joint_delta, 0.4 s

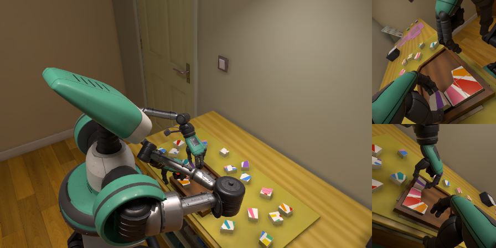R joints 84 8 -92 132 47 -114 115, 266 70 125, 0 -1 -100, 100 0 0, 50, tips 15 14 124, 24 80 126, 6 79 125, -10 40 66, -21 39 60. L joints 58 66 -62 117 98 -61 -39, 402 151 85, -2 -1 -100, -17 98 -1, 35, tips 15 -21 124, 23 -71 126, 6 -71 125, -10 -41 60, -22 -40 54. Torso joints 283. Base. Camera -35 -703 947, 35 76 -55, 90 -43 -2

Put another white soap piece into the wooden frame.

R500500500500500500500501t500500500i500500500m500500500r500500500l500500500 L478497491489492521482485t500495499i500503499m500502499r500500500l500500501 B500500500
